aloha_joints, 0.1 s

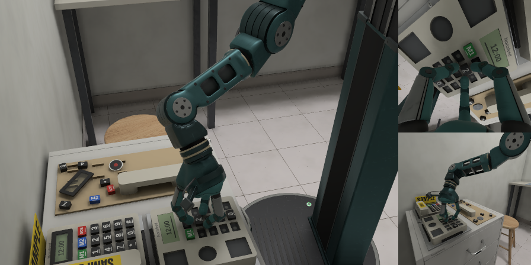R joints -38 28 47 41 -79 78, 380 326 54, 2 2 -100, 65 -76 0, 26, tips 0 -21 153, 19 11 153, -18 10 153. Torso joints 756. Base. Camera 411 914 696, -4 -81 -58, -100 5 0
[-0.667, 0.487, 0.828, 0.712, -1.383, 1.355, 0.18, 0.000, -0.021, 0.153, 0.019, 0.011, 0.153, -0.018, 0.010, 0.153, 0.756, 0.000, 0.000, 0.000]

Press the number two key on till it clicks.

[-0.667, 0.477, 0.865, 0.710, -1.404, 1.373, 0.18, 0.000, -0.022, 0.153, 0.019, 0.011, 0.153, -0.019, 0.010, 0.153, 0.756, 0.000, 0.000, 0.000]
